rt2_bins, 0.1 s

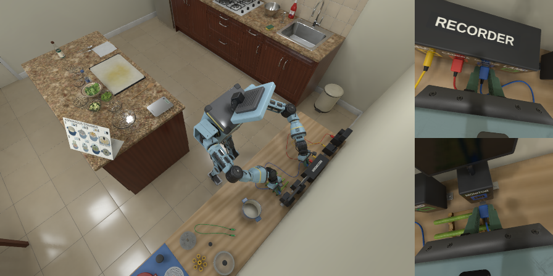R 647 -62 55, 64 0 -77, 0 -100 0, 20. L 668 300 50, 58 0 -82, 0 -100 0, 20. Base. Camera 623 -769 1643, -39 35 -85, 69 72 -2

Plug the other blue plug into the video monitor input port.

0 128 128 128 128 128 128 255 130 129 128 128 128 128 255 128 128 128
